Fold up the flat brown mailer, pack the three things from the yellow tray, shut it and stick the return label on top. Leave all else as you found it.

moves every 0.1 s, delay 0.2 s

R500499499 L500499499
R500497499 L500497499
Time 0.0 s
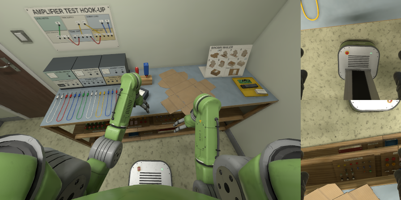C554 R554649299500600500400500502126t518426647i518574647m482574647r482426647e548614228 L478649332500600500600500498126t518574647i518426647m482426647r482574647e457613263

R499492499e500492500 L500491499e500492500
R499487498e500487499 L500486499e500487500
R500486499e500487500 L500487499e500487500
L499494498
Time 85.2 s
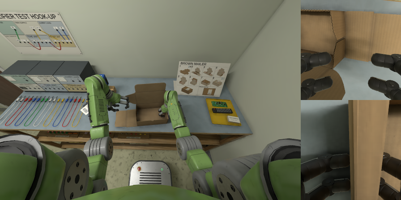C554 R531696346497600500401497490005t518493628i518514628m482514630r482493627e544632270 L450654338533594503406534491048t518532631i518468631m482468631r482532631e445622266

Rt501513489i498487495m498476489r499525470 L459535495500500498500
Ri498487495m498476489r499525470 L474522497
Ri498487495m498476489r499525470 L490508498
Ri498487494m498476489r499525470
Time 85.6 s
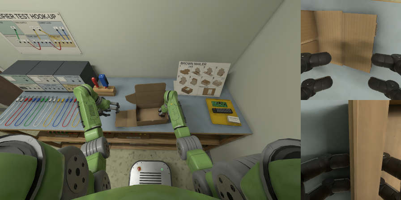C554 R531696346497600500401497490005t519493628i518514628m482514630r482493627e544632270 L432669336538593503408538491048t518532631i518468631m482468631r482532631e439628266

Ri498487494m498476489r499525470
Rt498513490i499487494m499476489r499525470
Ri499487494m499476489
Ri499486494m499476489 L504510500500500503500
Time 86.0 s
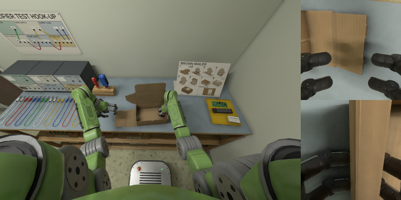C554 R531696346497600500401497490005t520493628i518515628m482514631r482493627e544632270 L429671336537593503408537491048t518532631i518468631m482468631r482532631e438628266

Ri499486494m499476489 L511529501500500509500
Rt500512489i499486494m499476489 L516545501499500513500
Ri499486494m499476489 L515550501499500515500
Ri499486494m499476489 L511543500499500513500
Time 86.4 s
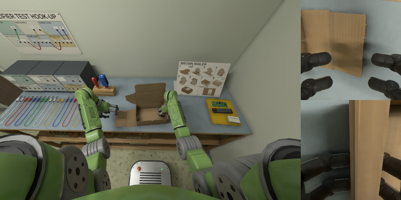C554 R531696346497600500401497490005t519494628i518514628m482514631r482493627e545632270 L431676336532595503406532491048t518532631i518468631m482468631r482532631e440631265

Ri499486494m499476489 L507529500
Ri499486494m499476489 L504516499501499503500
Ri499486494m499476489 L502507500
Ri499486494m499476489 L503503499
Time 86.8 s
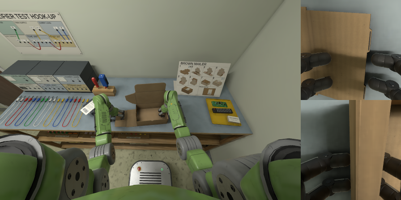C554 R531696346497600500401497490005t519494628i518515628m482514631r482493627e544632270 L435693337516599500402516491048t518532631i518468631m482468631r482532631e444638262

Rt500512490i499486494m499476489 L505500500
Ri499486494m499476489 L507500500
Ri499486494m499476489 L507500500
Ri499486494m499476489 L507500500
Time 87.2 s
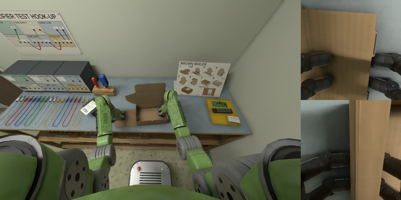C554 R531696346497600500401497490005t519494628i518515628m482514631r482493627e544632270 L436695337515599502402516490048t518532631i518468631m482468631r482532631e445639261

L507499500
L507498500
L507497500
L507495500500501499500
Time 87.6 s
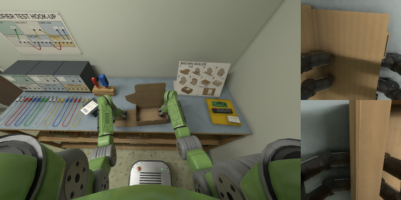C554 R531696346497600500401497490005t520494628i518515628m482514631r482493627e544632270 L439695337515599502402515490048t518532631i518468631m482468631r482532631e446639261

L506490500500500497500
L504490500500500496500
hold
L500498499
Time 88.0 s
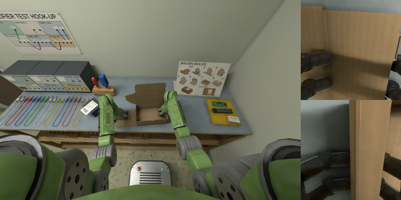C554 R531696346497600500401497490005t520494628i518515628m482514631r482493627e544632270 L442693337517599502402517491048t518532631i518468631m482468631r482532631e446638261

L500499499
hold
hold
L504487500501500497500
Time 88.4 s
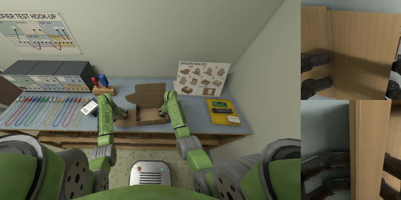C554 R531696346497600500401497490005t520494628i518515628m482514631r482493627e544632270 L442692337519598502402519491048t518532631i518468631m482468631r482532631e446638261

L509474501501500495500
L516461502
L521456502
L523461502
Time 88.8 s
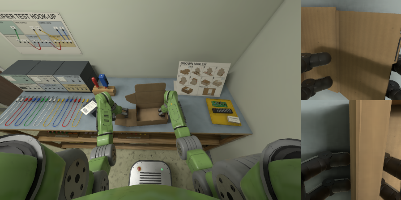C554 R531696346497600500401497490005t520494628i518515628m482514631r482493627e545632270 L444687338523597503403523491049t518532631i518468631m482468631r482532631e446637261

L523471502t500499500
L522477501499500499500
L522478501
L523481501r500499499
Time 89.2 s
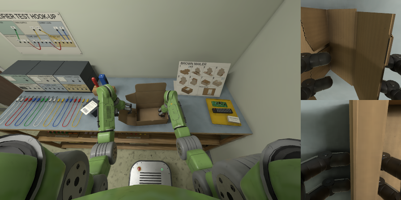C554 R531696346497600500401497490005t520494628i518515628m482514631r482493627e544632270 L454671339523597503403523491049t518532631i518468631m482468631r482533631e447633263

Re499501501 L525484502e506490505
Re499502501 L526486502e506489505
L529486502e507492506
L538489503t500499499e510497509
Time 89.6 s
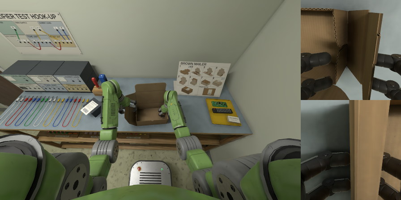C554 R531696346497600500401497490005t520494628i518515628m482514631r482493627e545632270 L462664339524597502403524491048t518532631i518468631m482468631r482532630e450630265

L548491504r500500501e514498511
L551498504
L548505504
L537512503
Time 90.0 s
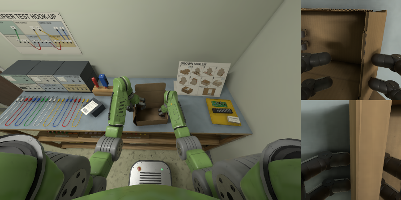C554 R531696346497600500401497490005t520494628i518515628m482514631r482493627e545633270 L480660341524597502403524491048t518532630i518468631m482468631r482532631e454627268

Rt498512491i500486493m500476488 L525516501
L516518500r500498499
L511518500t500501501
L507516500
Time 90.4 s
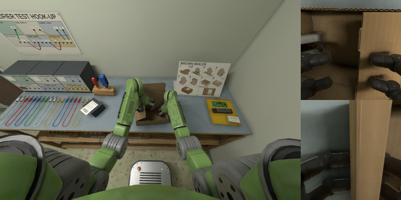C554 R531696346497600500401497490005t519494628i518515628m482514631r482493627e544633270 L494665342523597502403523491048t518531630i518468631m482468631r482533631e459630271

L502511499
L488490498501500498500r500499500
L472470497
L460461496501500497500r500501500
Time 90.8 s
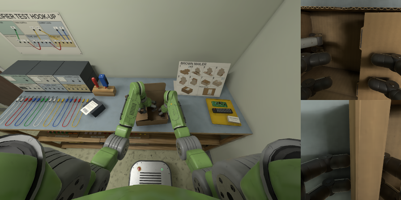C554 R531696346497600500400497491005t518494628i518515628m482514631r482493627e544633270 L496670342524597502403524491048t518532631i518468631m482468631r482532630e460632271

L455465495500500497500
L450472495499500497500
L447478495499500498500
L445487494500501498500
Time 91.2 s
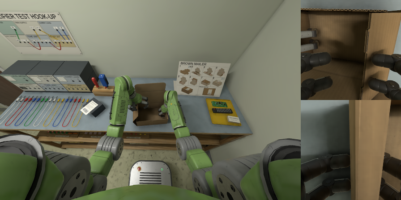C554 R531696346497600500400497491005t518494628i518515628m482514631r482493627e544633270 L480656341528596503405528491049t518533631i518468631m482468631r482532630e455628269

L443495493500501498500
L444506493500500497500
L446516494
L450526495500500498500
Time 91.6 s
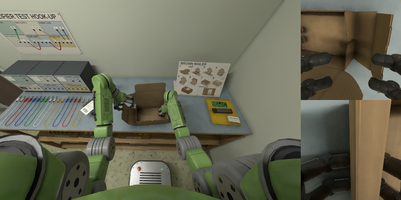C554 R531696346497600500400497491005t518494628i518515628m482514631r482493627e544633270 L461652339532595503406532492049t518532631i518468631m482468631r482532630e448622266

L454533495500500498500
L456537495500500498500
L459535495500500498500
L474522497
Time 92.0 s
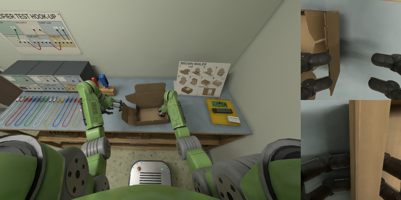C554 R531696346497600500400497491005t518494628i518515628m482514631r482493627e545633270 L440661337536593503407536491049t518532631i518468631m482468631r482532630e442624265

L490508498
hold
hold
hold
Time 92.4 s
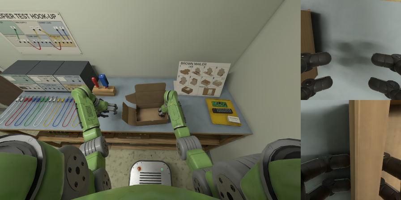C554 R531696346497600500400497491005t518494628i518515628m482514631r482493627e545633270 L429671336538592503408538492049t518532631i518468631m482468631r482532630e438627266

Le502480496
hold
hold
L510514501501500498500t500494500i500506500m500506500r500494501
L520527502501500497500t500489500i500511500m500511500r500489501
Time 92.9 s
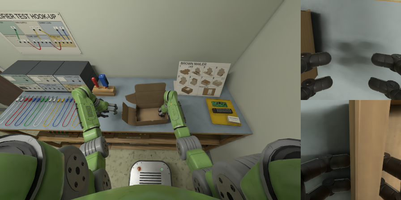C554 R531696346497600500400497491005t518494628i518515628m482514631r482493627e545633270 L429671336538593503408538491049t518532631i518468631m482468631r482532630e438628266

L529525502500500497500t500498499i500504499m500504499r500496499
L532511502t500491496i500514494m500515494r500485494
Ri499485492m499476488 L534502502t500498500i500503500m500503500r500497500
L535498502i500503502m500502502r500498502
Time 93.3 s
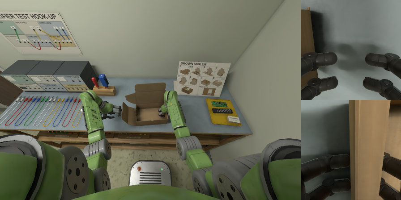C554 R531696346497600500400497491005t518494628i518515628m482514631r482493627e545633270 L438679337541591503409541492035t518526631i518475630m482475630r482525630e440632265

L537492503t500500502i500498503m500498503r500502503
L539488503t500497498i500508497m500508497r500492497
L541489503t500489494i500518490m500518490r500482490
L539493503t500500501i500498501m500498501r500501501
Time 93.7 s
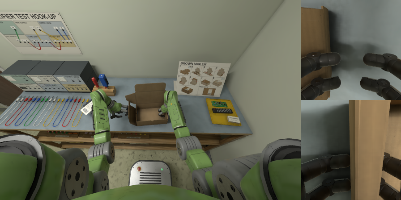C554 R531696346497600500400497491005t518494628i518515628m482514631r482493627e545633270 L450678338540591503409540492027t518522631i518479630m482479631r482521631e444634263

L531497502t500503502i500491504
L522499502i500485507m500485507
L516504501i500489504m500490504
L512508500m500493502r500502500
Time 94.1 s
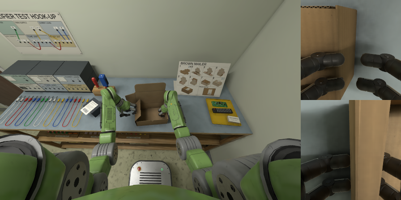C554 R531696346497600500400497491005t518494628i518515628m482514631r482493627e544633270 L466675340540591503409540492022t518520630i518482630m482482630r482517630e448635263

L510509499
L509510499
L508511499
Rt501512491i499485492m499476488 L508510499i500493505m500493505
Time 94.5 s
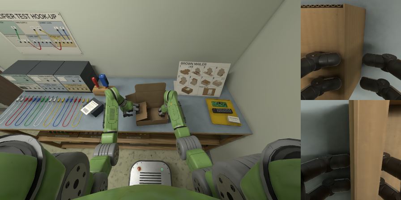C554 R532696347497600500400497491005t518494628i518514628m482514631r482493627e545633270 L471677341541591504409541492026t518521630i518480628m482480628r482520631e450636263

Ri499485492m499476488 L509508499i500493506m500492506
Ri499485492m499476488 L510507499i500492507m500493506
Ri499485492m499476488 L510509499i500489509m500499502
Ri499485492m499476488 L510514499i500485510m500504498
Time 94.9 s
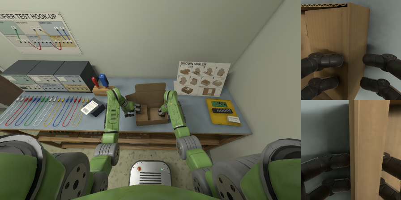C554 R531696347497600500400497490005t519494628i518514628m482514631r482493627e545633271 L473678341541591504409542492022t518521630i518484625m482474632r482521631e450637264

Ri499485492m499476488 L509520499i500482512m500505497
Ri499485492m499476488 L506523499500499502500i500485509m500504498
Ri499485492m499476488 L502517499500499508500i500501500m500504499
Ri499485492m499476488 L502515498499500515500t500495498i500502498m500508497r500493497
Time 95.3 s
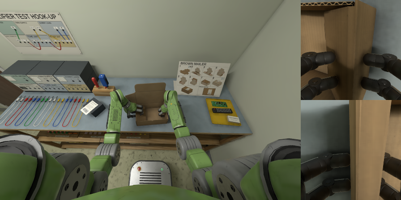C554 R531696346497600500401497490005t519494628i518515628m482514631r482493627e544633270 L476683341541591503409541492035t518522630i518471635m482476631r482522631e450637263

Ri499485492m499476488 L502512499498500519500t500489495i500515493m500517492r500484492
Ri499485492m499476488 L502510499498500520500t500484492i500522489m500523487r500477487
Ri499485492m499476488 L503509499498500520500t500484493i500523489m500521489r500477487
Ri499485492m499476488 L503509499498500519500t500489496i500508497m500514495r500483492
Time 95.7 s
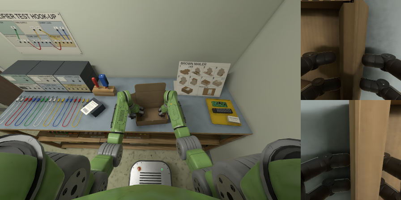C554 R531696346497600500401497490005t519494628i518515628m482514631r482493627e545633270 L475688341521598502403521491025t518519628i518477632m482483628r482518628e453638264

Ri499485492m499476488 L503509499498500512500t500492497i500501501m500510497r500487494
Rt500511491i499485492m499476488 Lt500494498i500496504m500506500r500490496
Ri499485492m499476488 Lt500496499i500492505m500502502r500493497
Ri499485492m499476488 Lt500498500i500491504m500500504r500496499
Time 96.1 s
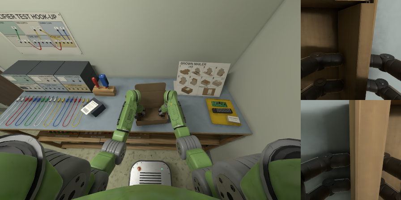C554 R531696347497600500400497490005t519494628i518515628m482514631r482493627e544633271 L475688342501600501400501491020t518519629i518483629m482484625r482518629e457636267

Ri499485492m499476488 Lt500498499i500495501m500502502r500495498
Ri499485492m499476488 L501506499t500492496i500509496m500513495r500486494
L500505498499500501500t500485492i500523488m500523486r500477487
L500505498t500483491i500524487m500526484r500475485
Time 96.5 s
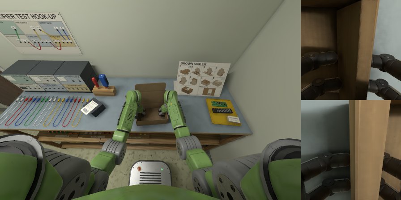C554 R531696346497600500401497490005t519494628i518515628m482514631r482493627e545633270 L475689341501600501400501491027t518518629i518475633m482481628r482518628e457636267

L500506498i500518490m500525484r500475485
L501505499t500483492i500511490m500520490r500475485
L501505499i500509492m500519491
L500505499i500510492r500476486
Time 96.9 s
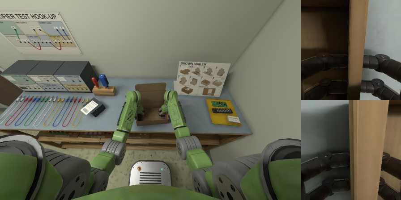C554 R532696347497600500400497490005t519494628i518514628m482514631r482493626e545633270 L474690341500600501400500491006t518513626i518491625m482491623r482513626e457636266

L500507499499500498500r500476485
L500507499499499492500
L500507499500499485500
L500506499500500481500
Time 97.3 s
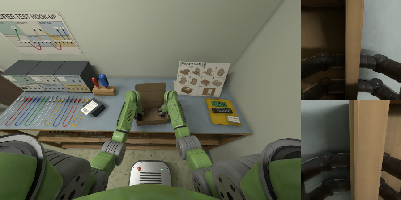C554 R531696347497600500400497490005t519494628i518514628m482514631r482493626e544633271 L473690342501600501400501491006t518511627i518490626m482489625r482511627e456636267

L500505499500500481500m500522487
L501504499500500487500
L502504499i500514489m500523484r500478486
hold
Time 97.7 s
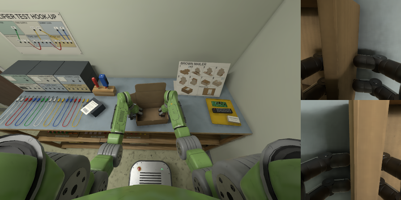C554 R532696347497600500400497490005t519494628i518514628m482514631r482493626e545633271 L474690341525597503404525491007t518510626i518487627m482488627r482510626e453638264

hold
hold
L500511499499500498500t501490496i500510492m500520488r500483491
L497517498499500497500t501493498i500506495m500516491r500487494
L496521498t500495499i500503497m500513494r500489496
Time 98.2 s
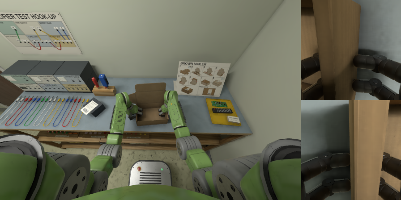C554 R532696347497600500400497490005t519494628i518514628m482514631r482493626e545633271 L473690341527596503404527492007t518510626i518487627m482487627r482510626e452639263

L497525498t500497501i500502499m500512496r500492499
L497525498498499499500t500499502i500502500m500512496r500495502
L498521498t500500502i500501500m500511496r500497503
L498517497t500500501m500511496r500497502
